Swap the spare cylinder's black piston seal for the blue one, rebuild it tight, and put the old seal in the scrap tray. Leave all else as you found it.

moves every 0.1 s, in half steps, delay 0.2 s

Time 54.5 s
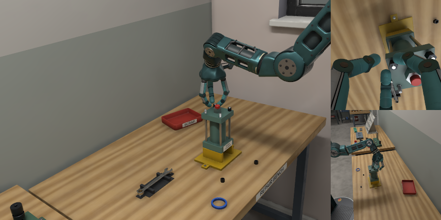C525 R539636550500600500508500400022t500482653i517510653m483510653e590586488

R495502472m507496497
R476500484
R464500497m501499499
R460500503
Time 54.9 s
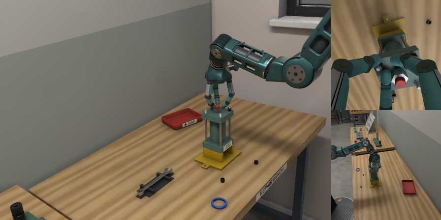C525 R541636545500600501508500400020t500481652i515509653m484509653e592588485

R475500512t500505499
R495500526
R512498532t500501500
R523500536t500499500i497498499
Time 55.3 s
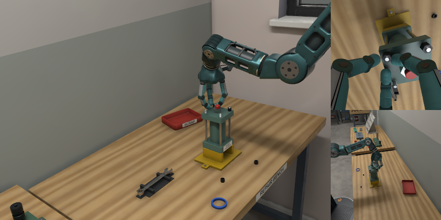C525 R535636546501600500508500400020t500482652i516510653m485509652e588585488

R524502518t500499500i495497498
R525502492i496498498
R521500472i499499499
R520502462m502499500
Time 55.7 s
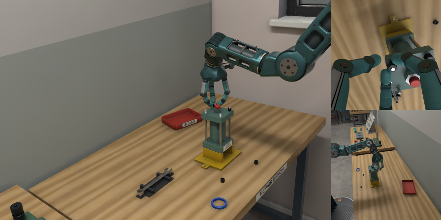C525 R539636551500600500508500400020t500482653i516509653m484509652e590586489

R503500469
R481498484m503498499
R464500497m501499500
R458502504t500504499
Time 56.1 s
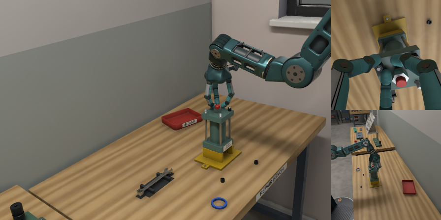C525 R541636545500600501508501400020t500481653i515509652m484509653e592588486

R473502513t500505498
R494500524
R514498531t500500499
R525498535t500499500
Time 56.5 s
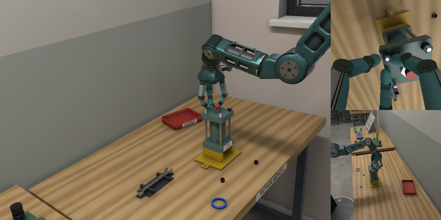C525 R534637546501600500508500400020t500482652i518510653m485509653e587585488

R525500520i495497499
R524502495i496498499
R521502472i499499500
R519502460
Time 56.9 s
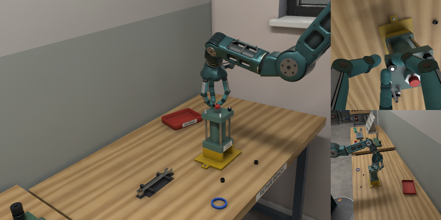C525 R539636551500600500508500400020t500482652i516509653m483510653e590586489

R503500469i501500500m504498498
R481500484
R466502496t500501500
R458502504t500504499
